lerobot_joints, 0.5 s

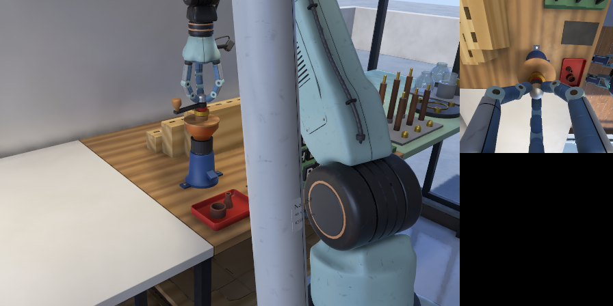R joints 14 21 75 2 73 -167, 515 -130 241, 0 -1 -100, -88 47 0, 18, tips 0 -17 145, 15 8 146, -14 9 146. Torso joints 190. Base. Camera -306 468 552, 69 -59 -42, -64 -77 3
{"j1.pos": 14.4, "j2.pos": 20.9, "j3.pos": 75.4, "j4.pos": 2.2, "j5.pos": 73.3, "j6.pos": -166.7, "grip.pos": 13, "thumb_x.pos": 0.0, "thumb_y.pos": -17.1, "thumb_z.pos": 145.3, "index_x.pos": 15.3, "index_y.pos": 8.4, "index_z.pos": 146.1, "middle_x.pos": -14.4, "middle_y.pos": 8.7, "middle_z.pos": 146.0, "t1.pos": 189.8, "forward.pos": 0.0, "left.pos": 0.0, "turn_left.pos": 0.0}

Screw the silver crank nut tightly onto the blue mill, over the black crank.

{"j1.pos": 14.5, "j2.pos": 20.9, "j3.pos": 75.8, "j4.pos": 2.5, "j5.pos": 72.9, "j6.pos": -135.7, "grip.pos": 2, "thumb_x.pos": 0.0, "thumb_y.pos": -7.9, "thumb_z.pos": 140.8, "index_x.pos": 2.8, "index_y.pos": 1.3, "index_z.pos": 139.4, "middle_x.pos": -3.7, "middle_y.pos": 1.7, "middle_z.pos": 140.2, "t1.pos": 189.7, "forward.pos": 0.0, "left.pos": 0.0, "turn_left.pos": 0.0}
